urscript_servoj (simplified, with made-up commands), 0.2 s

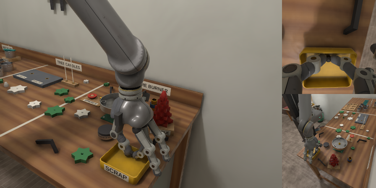R joints 6 30 -36 119 15 42 14, 433 -296 832, 0 -7 -100, 11 -99 7, 6, tips 0 -17 175, 30 95 176, 0 12 177, -30 96 176. Torso joints 686. Camera 65 -576 1239, 74 52 -43, 59 -80 5
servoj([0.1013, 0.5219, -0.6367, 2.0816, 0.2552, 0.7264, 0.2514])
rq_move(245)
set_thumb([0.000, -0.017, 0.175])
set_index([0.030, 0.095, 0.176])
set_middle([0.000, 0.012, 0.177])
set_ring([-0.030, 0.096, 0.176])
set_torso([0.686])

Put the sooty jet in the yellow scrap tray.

servoj([0.1051, 0.5239, -0.6329, 2.0848, 0.2629, 0.7177, 0.2486])
rq_move(255)
set_thumb([0.000, -0.003, 0.170])
set_middle([0.000, -0.008, 0.168])
set_ring([-0.030, 0.095, 0.176])
